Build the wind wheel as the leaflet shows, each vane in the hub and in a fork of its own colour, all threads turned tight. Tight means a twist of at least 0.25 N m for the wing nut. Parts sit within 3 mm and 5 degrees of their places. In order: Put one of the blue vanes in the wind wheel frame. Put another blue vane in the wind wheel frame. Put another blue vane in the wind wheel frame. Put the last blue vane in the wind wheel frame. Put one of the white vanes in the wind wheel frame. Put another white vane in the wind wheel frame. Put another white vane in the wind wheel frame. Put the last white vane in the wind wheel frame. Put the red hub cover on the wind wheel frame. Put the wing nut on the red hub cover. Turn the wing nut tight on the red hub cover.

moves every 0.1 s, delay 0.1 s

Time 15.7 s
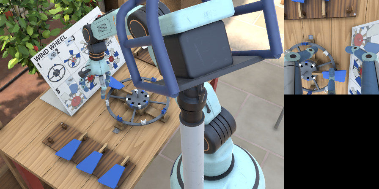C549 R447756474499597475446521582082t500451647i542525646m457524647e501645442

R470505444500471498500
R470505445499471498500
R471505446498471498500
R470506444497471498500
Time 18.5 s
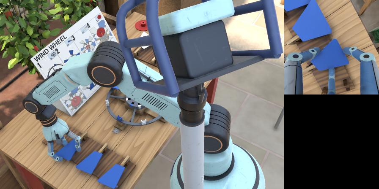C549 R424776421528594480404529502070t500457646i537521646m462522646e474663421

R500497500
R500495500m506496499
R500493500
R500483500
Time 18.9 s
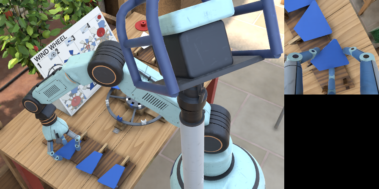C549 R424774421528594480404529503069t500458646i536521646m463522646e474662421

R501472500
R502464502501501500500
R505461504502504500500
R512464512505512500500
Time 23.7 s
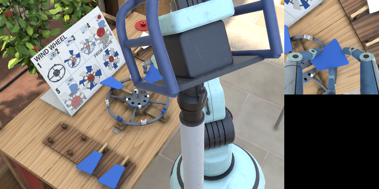C549 R509766513472594519596529497069t500457646i536520646m462521646e532636450

R500504500
R500504500
R500503500
R500502499
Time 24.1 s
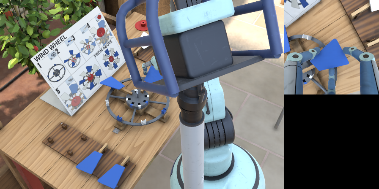C549 R509768513472594519596529497069t500457646i537520646m462521646e532637452

hold
R500500500
hold
hold
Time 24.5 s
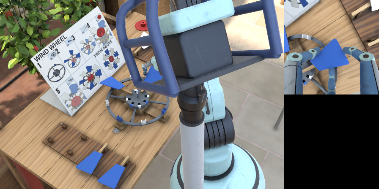C549 R509768513472594519596529497069t500457646i537520646m462521646e531637452

hold
hold
hold
Rt500502500i498499500m503498500
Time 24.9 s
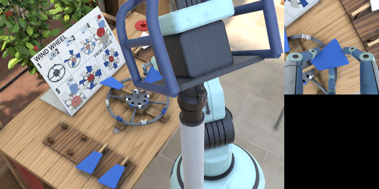C549 R509768513472594519596529497069t500457646i537520646m462521646e531637452

Rt500500499i499500500m501500500
Rt500498500i502501500m498501500
Rt500496500i504502500m496502500
Rt500495500i506503500m495503500
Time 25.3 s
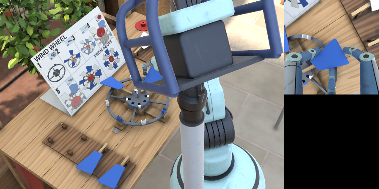C549 R509768513472594519596529497072t500456646i538521646m461522647e531637452

hold
Ri502502500m498501500
hold
R500499500i500501500
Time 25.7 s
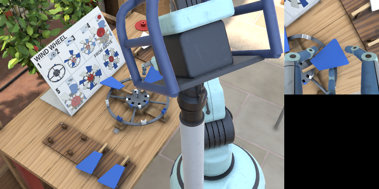C549 R509768513472594519596529498082t500451646i542524646m457524647e531637452

R501496499
R503489498
R506479496
R507472492500499499500
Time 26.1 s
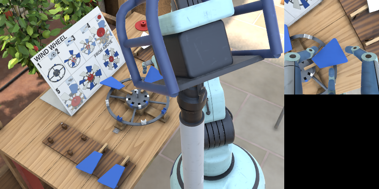C549 R510763512472594519596529497082t500451646i542524646m457524647e533634447

R506469488500496498500
R499473481501489496500
R488483474502480493500
R478493467503473490500
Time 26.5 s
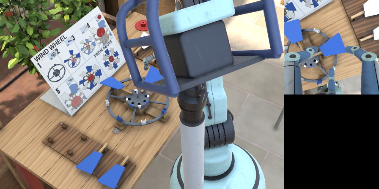C549 R510752503475595517596522515082t500451646i542524646m457524647e534628434

R472499462503467488500
R469502458502463488500
R468503458501462489500
R467503457499461490500
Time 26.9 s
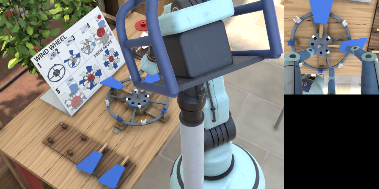C549 R499752488484598511581506558082t500451646i542524646m457524647e532626427

R468503458498462490500
R468504458498462491500
R467504458497461492500
R468503458495462493500
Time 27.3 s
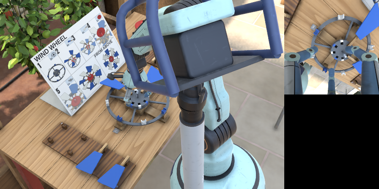C549 R484754466496600503528498596082t500451646i542524646m457524647e526626422

R467503457494461494500
R467504457493461494500
R467504457492461495500
R467504458491462496500
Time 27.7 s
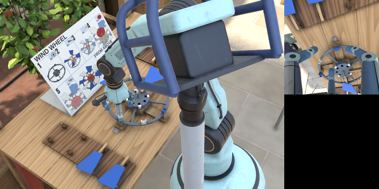C549 R470755447507600496469506595082t500451646i542524646m457524647e517628421

R468504458490462496500
R468504457488462497500
R467504458487463498500
R468506458487463499500
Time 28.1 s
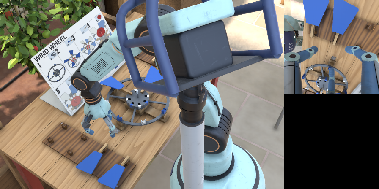C549 R456756428518598488423521560082t500451646i542524646m457524647e505634419

R469509457486464500500
R473517461487467500500
R480527468489474500500
R488532476491483501500
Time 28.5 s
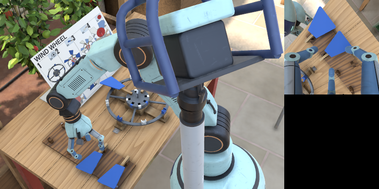C549 R447762413526595483406529516082t500451646i542524646m457524647e494640416

R496532487495492501500
R501525494
R501515498
R501507499
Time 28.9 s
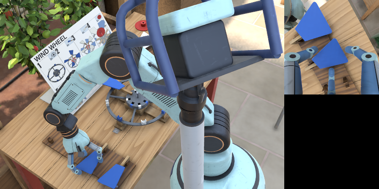C549 R445774407528594480404529503082t500451646i542524646m457524647e484649415

R501503500
hold
hold
hold
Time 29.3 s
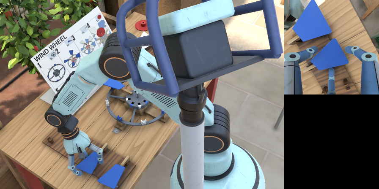C549 R445775407528594480404529504082t500451646i542524646m457524647e483649415

hold
hold
hold
R500501499500499500500t500505500i496498500m504498500
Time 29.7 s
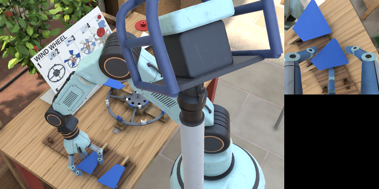C549 R445775407528594480404529504082t500451646i542524646m457524647e483649415

R501501499
R501501500500499500500t500505500i496498500m504498500
R500500500t500505500i496497500m504498500
Ri496497500m504498500
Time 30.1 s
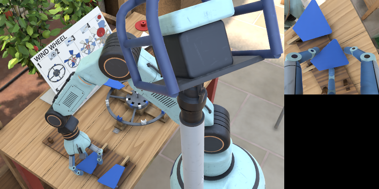C549 R446775407528594480404529502072t500457646i538522646m461522647e483649415

Rt500501500i499499500m502499500
Rt500503500i495497499m506496499
hold
R500499500t500505499i494497499m506496499
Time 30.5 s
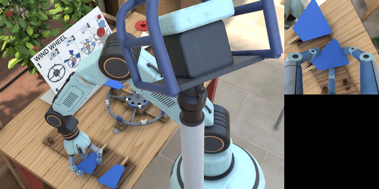C549 R445775407528594480404529502070t500457646i537521646m462522647e483649415

R500497500
R500495500
R501492500m506496499
R501484500
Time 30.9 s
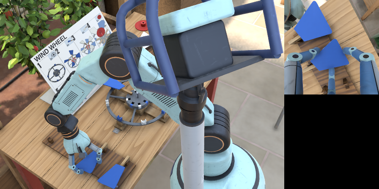C549 R446773407528594480404529502069t500458646i536521646m462522647e485648415

R501477502
R504476508
R508478516
R515484528
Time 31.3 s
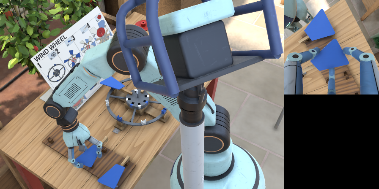C549 R447763411528594480404529502069t500458646i536521646m462522647e491642415

R521491540
R526494548
R527495551500500499500
R528495552m505495499
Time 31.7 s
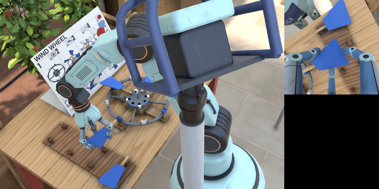C549 R458760430528594479404529502069t500458646i536521646m462522647e498639423

R527496552500500499500
R525497547
R521500540
R514508527
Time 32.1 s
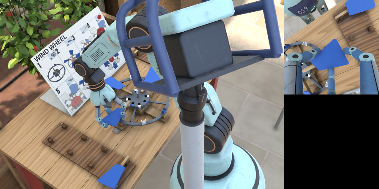C549 R468759451528593478404529502069t500458646i536521646m462521647e503639431

R508514515
R503512506
R500508502
hold
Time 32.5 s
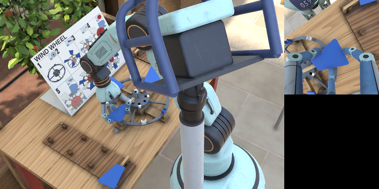C549 R471763455529593479405530502069t500458646i536521646m462521647e502641434

hold
hold
hold
hold
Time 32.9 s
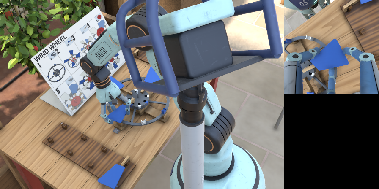C549 R470764455529594479405530502069t500458646i536521646m462521647e501641435

hold
hold
hold
hold
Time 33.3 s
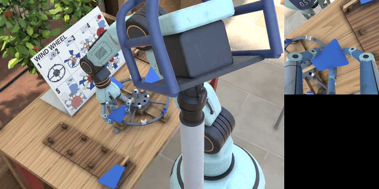C549 R470764455529594479405530502069t500458646i536521646m462521647e501641435

R500502500500499500500
R501503500
R501503500501499500500
R500503500
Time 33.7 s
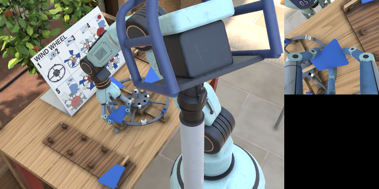C549 R471764455529594479405530501069t500458646i536521646m462521647e501641435

R499503500
R500503500i496497500
R500504501
R500504501
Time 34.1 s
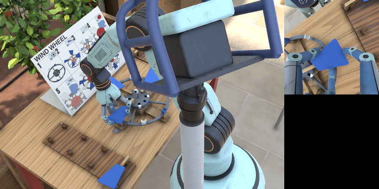C549 R471766455529594480405530501069t500458646i536521647m462521647e500642435

R500504500
R500504500
R500503500
hold
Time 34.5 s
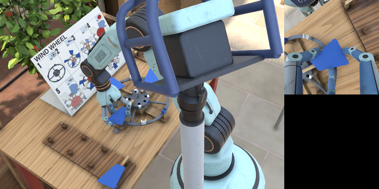C549 R471768455529594480405530501069t500458646i536521647m462521647e499643436

hold
hold
hold
hold
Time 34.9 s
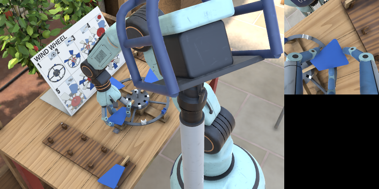C549 R471768455529594480405530501069t500458646i536521647m462521647e499643436

hold
hold
hold
Rt500502500i498499500m503498500
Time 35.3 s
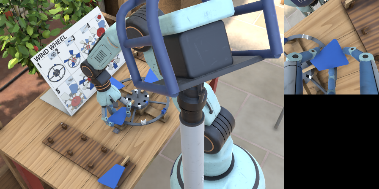C549 R471768455529594480404530501069t500458646i536521647m462521647e499643436

Rt500501500i500500501m501500500
Rt500498500i502501500m498501500
Rt500496500i504502500m496502500
Rt500494500i506504499m495503500
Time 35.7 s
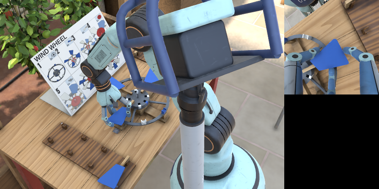C549 R471768455529594480404530501073t500455646i538522647m460522647e499643436

Rm497502500
Ri503502500
hold
R500499500
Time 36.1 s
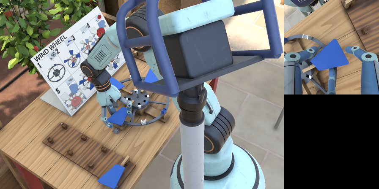C549 R471768455529594480404530501083t500451646i543525647m457524647e499643436

R499497501
R497491502
R495483504
R495476504
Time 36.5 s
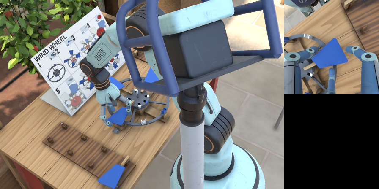C549 R470765456529594480404530501083t500451646i543525647m457524647e500642435

R496471503
R497464502
R499456501
R500450501
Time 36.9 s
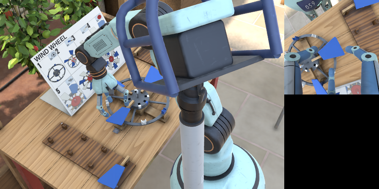C549 R468748457528594481404529501083t500451646i543525647m457524647e507636430

R500446500
R500449500
R500456500
R500469500
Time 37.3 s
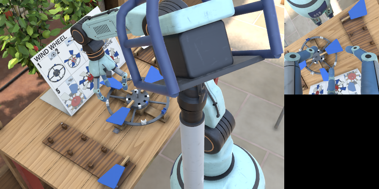C549 R468725458528594481404529501083t500451646i543525647m457524647e515630425

R500483500
R500493500
hold
hold
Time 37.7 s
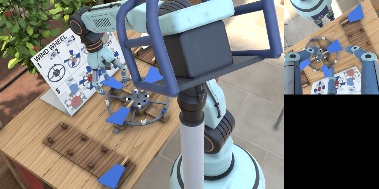C549 R468721457529594480404530501083t500451646i543525647m457524647e517629424

R500500500
hold
B500499500
B499496500
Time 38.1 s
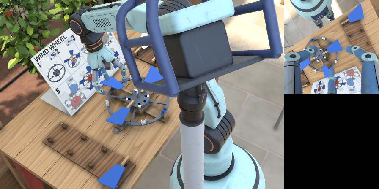C549 R468721457529594480405530501083t500451646i543525647m457524647e517629424

B498492500
B496488500
B495484500
B495480500
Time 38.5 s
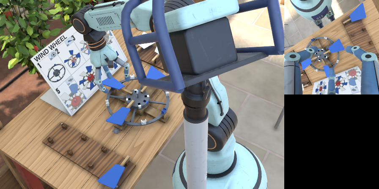C549 R472721461529594480405530501083t500451646i543525647m457524647e521629427

B494477500
B493474500
B492471500
B491468500
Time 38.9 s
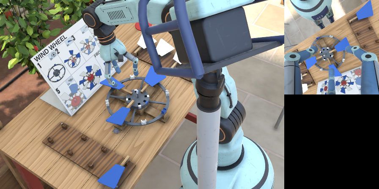C549 R481721469529594480405530501083t500451646i543525647m457524647e529629435

B491466500
B490464500
B490463500
B490463500
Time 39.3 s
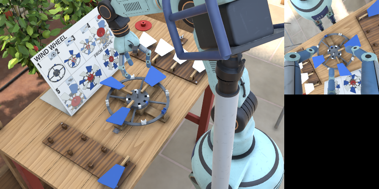C549 R493721480529594480405530501083t500451646i543525647m457524647e541629446

B490463500
B490464500
B490464500
B490465500
